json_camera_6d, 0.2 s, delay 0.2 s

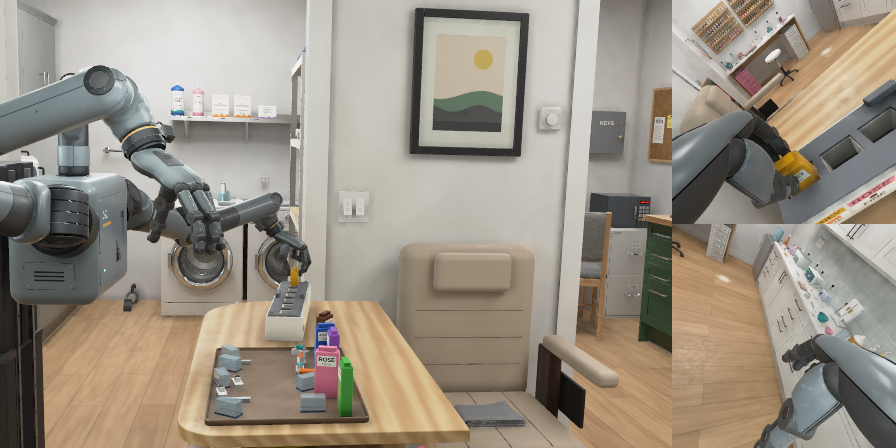R -226 22 1056, -3 99 14, 86 9 -51, 96, tips 17 -13 122, 29 106 123, 6 107 125, -18 107 121. L -132 151 2276, 2 99 11, -100 2 2, 18, tips 17 -29 123, 25 -64 125, 6 -64 124, -14 -43 56. Base. Camera 1424, 3 -99 -13
{"right": {"position": [-0.226, 0.022, 1.056], "rotation": [0.515, -0.104, 0.851, 0.857, 0.093, -0.507], "gripper": 0.096, "thumb": [0.017, -0.013, 0.122], "index": [0.029, 0.106, 0.123], "middle": [0.006, 0.107, 0.125], "ring": [-0.018, 0.107, 0.121]}, "left": {"position": [-0.132, 0.151, 2.276], "rotation": [-0.019, 0.106, -0.994, -1.000, 0.016, 0.020], "gripper": 0.018, "thumb": [0.017, -0.029, 0.123], "index": [0.025, -0.064, 0.125], "middle": [0.006, -0.064, 0.124], "ring": [-0.014, -0.043, 0.056]}, "base": [0.000, 0.000, 0.000]}

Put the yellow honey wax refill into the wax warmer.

{"right": {"position": [-0.226, 0.022, 1.056], "rotation": [0.515, -0.104, 0.851, 0.857, 0.094, -0.507], "gripper": 0.096, "thumb": [0.017, -0.013, 0.122], "index": [0.029, 0.106, 0.124], "middle": [0.006, 0.107, 0.125], "ring": [-0.018, 0.107, 0.121]}, "left": {"position": [-0.132, 0.141, 2.276], "rotation": [-0.018, 0.105, -0.994, -1.000, 0.015, 0.020], "gripper": 0.023, "thumb": [0.017, -0.026, 0.123], "index": [0.025, -0.067, 0.125], "middle": [0.006, -0.067, 0.124], "ring": [-0.013, -0.043, 0.056]}, "base": [0.000, 0.000, 0.000]}
